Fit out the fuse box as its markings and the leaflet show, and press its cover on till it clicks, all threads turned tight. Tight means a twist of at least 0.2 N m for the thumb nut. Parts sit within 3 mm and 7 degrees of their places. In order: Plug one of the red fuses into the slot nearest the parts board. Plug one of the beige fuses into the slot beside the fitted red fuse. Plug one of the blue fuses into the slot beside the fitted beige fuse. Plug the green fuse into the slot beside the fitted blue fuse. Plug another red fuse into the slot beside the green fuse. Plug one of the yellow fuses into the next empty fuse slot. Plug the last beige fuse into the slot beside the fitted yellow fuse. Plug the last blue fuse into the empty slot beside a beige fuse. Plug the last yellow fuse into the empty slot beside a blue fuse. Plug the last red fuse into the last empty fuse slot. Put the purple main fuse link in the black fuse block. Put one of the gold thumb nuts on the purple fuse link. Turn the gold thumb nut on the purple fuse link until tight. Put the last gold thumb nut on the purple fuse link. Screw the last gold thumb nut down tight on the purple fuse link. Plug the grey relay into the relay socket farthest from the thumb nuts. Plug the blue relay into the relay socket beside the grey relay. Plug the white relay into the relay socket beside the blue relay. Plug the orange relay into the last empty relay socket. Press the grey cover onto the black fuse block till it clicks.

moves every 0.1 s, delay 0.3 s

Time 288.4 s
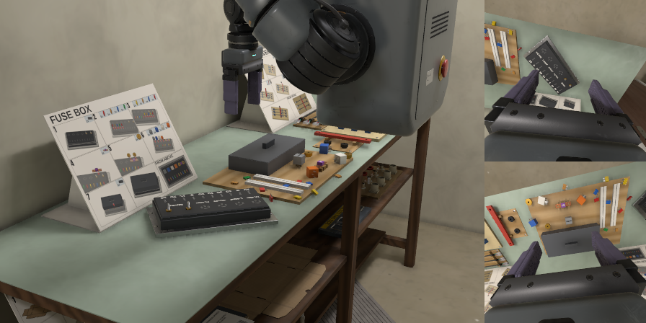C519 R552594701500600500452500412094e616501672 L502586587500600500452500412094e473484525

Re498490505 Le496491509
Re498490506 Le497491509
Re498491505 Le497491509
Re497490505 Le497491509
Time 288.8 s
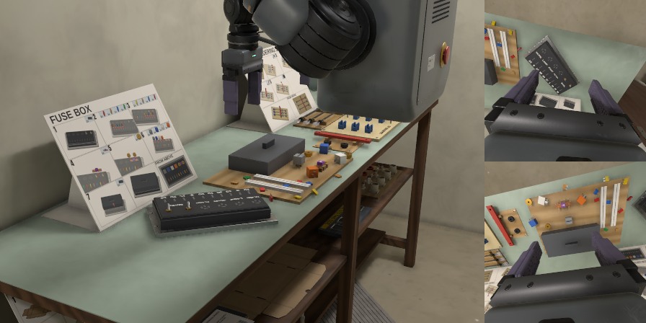C519 R552594701500600500452500412094e616497674 L502586587500600500452500412094e472481528

Re497489505 Le497492509
Re497490505 Le497492509
Re497490505 Le497492509
Re496489505 Le497492509
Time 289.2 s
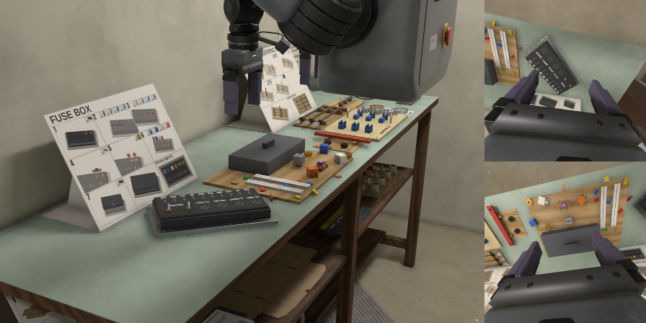C519 R552594701500600500452500412094e615493676 L502586587500600500452500412094e470477532

R500500500e496489504 Le498492508
Re496491503 Le498493507
R500499500e497492503 L500499500e499495505
Re498493502 Le499496504
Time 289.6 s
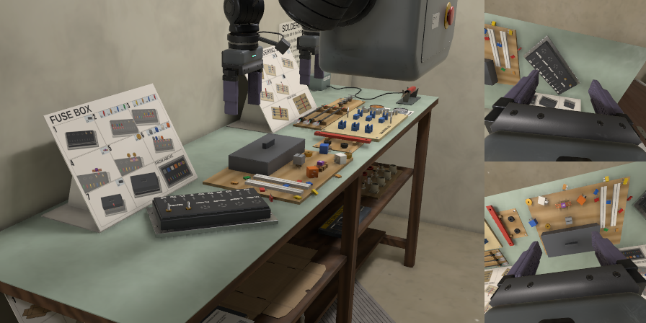C519 R552594701500600500452500412094e613488679 L502586587500600500452500412094e469473536

Re498495502 Le499497503
L500499500
hold
hold
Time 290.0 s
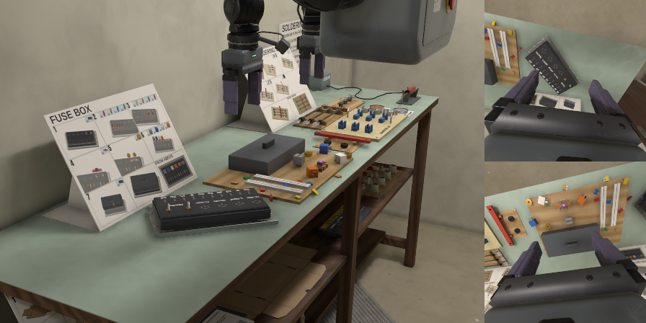C519 R552594701500600500452500412094e611484680 L502586587500600500452500412094e468471538

hold
hold
R501500500
R503501500500501500500
R505503499
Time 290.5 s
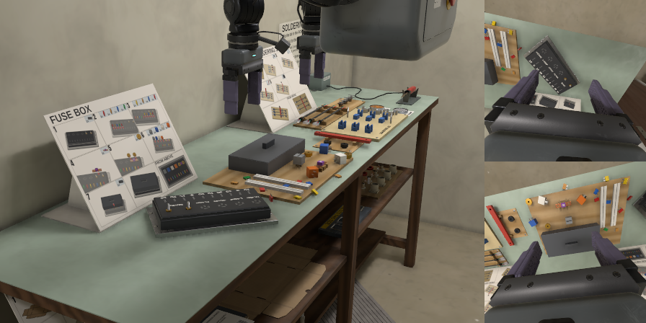C519 R552594701500600500452500412094e611484680 L502586587500600500452500412094e468471539

R507505499499502501500
R509506498499503501500
R510508497499503500500
R511511495499503500500
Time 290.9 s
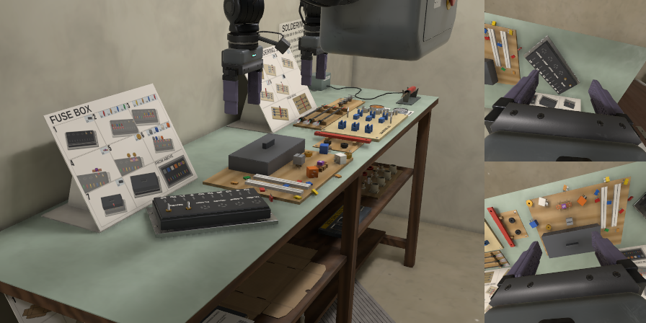C519 R554595701500600499450499413094e613485680 L502586587500600500452500412094e468471539

R511513494498503501500e513515499
R510516490498503501500e514520499
R508519487497503501500e512520499
R505521483496502502500e512522498
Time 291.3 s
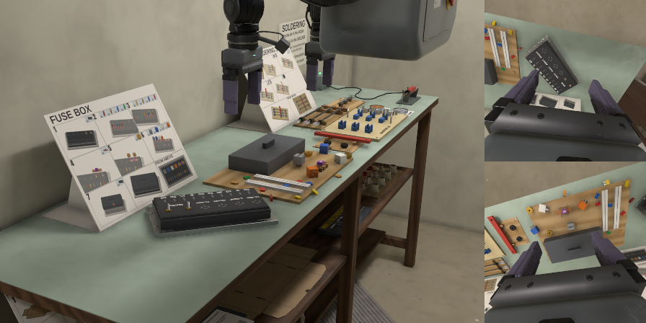C519 R559599700499600498447498415094e616488680 L502586587500600500452500412094e468471539

R502522480496502502500e511524498
R498523475496501502500e508527498
R494524472496499502500
R488524468495497502500
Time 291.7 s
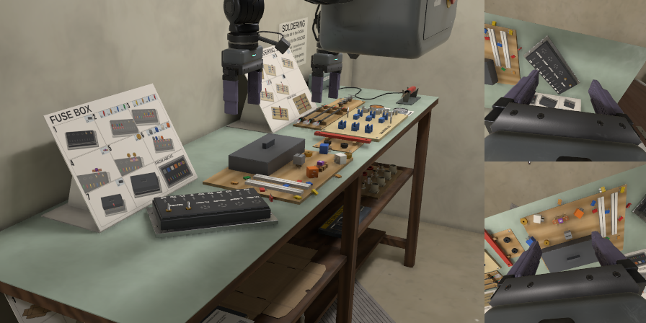C519 R562608693497600493444492418094e622497679 L502586587500600500452500412094e468470539

R485524465495496502500e495532501
R480522463495495502500e491532501
R476519463495493502500e486530502
R475517462496491502500e482526503
